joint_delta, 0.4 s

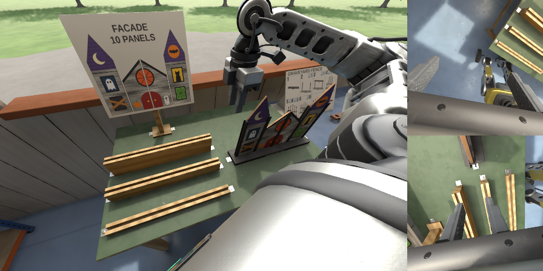R joints 88 81 -70 123 -80 105 -28, 330 -339 306, 0 0 -100, -95 32 0, 33. L joints 154 43 -126 72 -52 116 -157, 401 331 559, 0 0 -100, 0 -100 0, 110. Torso joints 477. Base. Head -37 47. Camera 104 -48 550, 55 -41 -73, -60 -80 0

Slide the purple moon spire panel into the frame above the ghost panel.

R526337466473494491636500 L500499500499501501500500 B500500500
